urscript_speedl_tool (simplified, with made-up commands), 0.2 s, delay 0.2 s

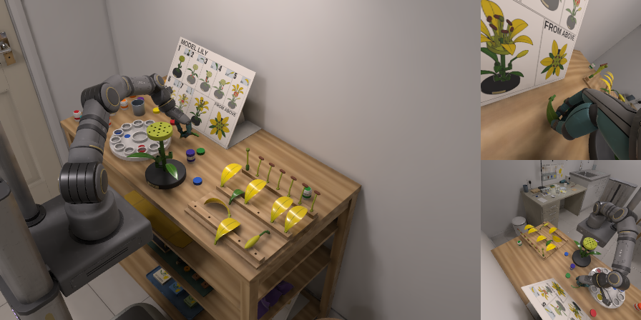R -212 981 1331, -3 100 5, 88 6 -47, 0, tips 13 34 103, 17 47 104, 3 44 99. Base. Camera 1022, 0 64 77, 100 0 0

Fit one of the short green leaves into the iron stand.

speedl(in_tool([-0.002, -0.002, -0.023, 0.00, 0.00, 0.00]), a=5)
rq_move(255)
set_thumb([0.000, 0.000, 0.000])
set_index([0.000, 0.000, 0.000])
set_middle([0.000, 0.000, 0.000])
set_base([0.000, 0.000, 0.00])
